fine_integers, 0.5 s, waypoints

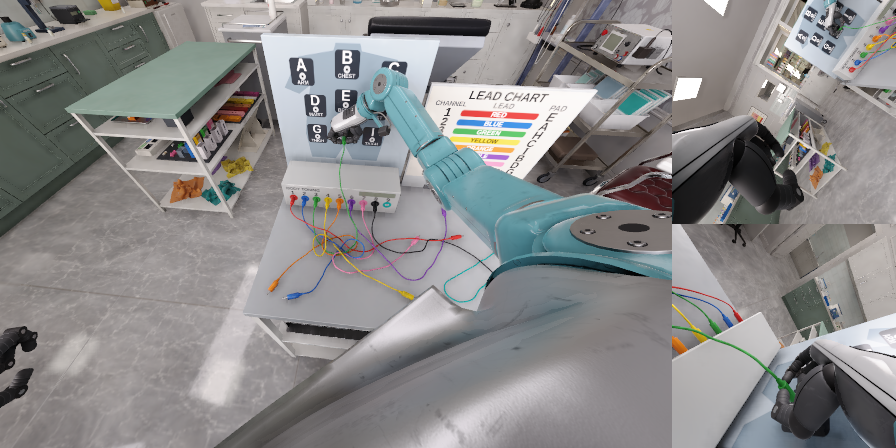R 639 -415 192, 26 -21 -94, 64 77 0, 1, tips 15 36 105, 18 59 108, 6 45 63. L 429 338 182, 55 -6 -83, -71 50 -50, 13, tips 18 -27 107, 17 -67 108, 7 -43 74. Base. Head -33 52. Camera 117 -41 598, 51 -34 -79, -55 -84 0
63874,-41490,19214,9512,26491,-1608,112,1541,3569,10539,1846,5871,10780,639,4489,6257,42882,33797,18192,-12913,22898,-4623,1259,1786,-2740,10672,1724,-6677,10779,667,-4320,7358,0,0,0,-5809,9079

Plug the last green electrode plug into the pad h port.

64468,-41776,19209,9504,26477,-1602,1,1724,4338,10231,1998,5065,10284,636,4486,6267,42875,33786,18199,-12912,22898,-4625,1246,1782,-2747,10671,1699,-6663,10779,668,-4322,7371,3,12,0,-5792,9079
